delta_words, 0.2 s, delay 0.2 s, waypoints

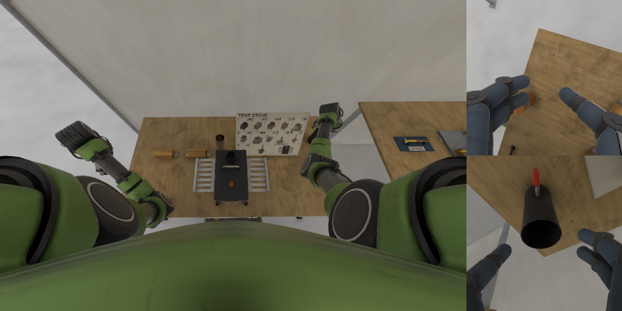R 547 807 543, 10 94 33, -91 -5 41, 78, tips 0 -48 146, 12 47 147, -12 46 146. L -552 658 234, -15 90 -40, -26 36 90, 34, tips 0 26 145, 12 -25 147, -12 -25 147. Base. Head 0 66. Camera 969, 0 91 41, 100 0 0

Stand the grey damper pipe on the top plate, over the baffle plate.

R down 45 near 2 tipaway 0 close 15t500509499i500492500m500491500 L right 0 close 1t500500500i500500500m500501500 B500501500
